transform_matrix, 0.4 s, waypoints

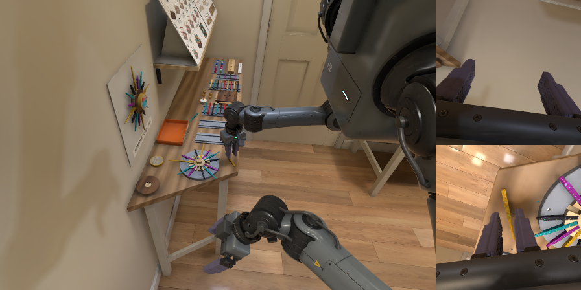R 300 -266 51, 0 0 -100, 86 52 0, 22. L 330 210 156, 56 0 -83, 0 100 0, 94. Base. Camera 305 520 794, 5 -74 -67, -100 -9 3
right matrix: -0.517 0.856 0.002 0.300 0.856 0.517 0.002 -0.266 0.001 0.003 -1.000 0.051; gripper: 0.022
left matrix: -0.827 -0.001 0.562 0.330 0.001 1.000 0.003 0.210 -0.562 0.003 -0.827 0.156; gripper: 0.094
base: 0.000 0.000 0.000

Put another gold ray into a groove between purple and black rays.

right matrix: -0.516 0.857 0.000 0.304 0.857 0.516 0.002 -0.276 0.002 0.001 -1.000 0.016
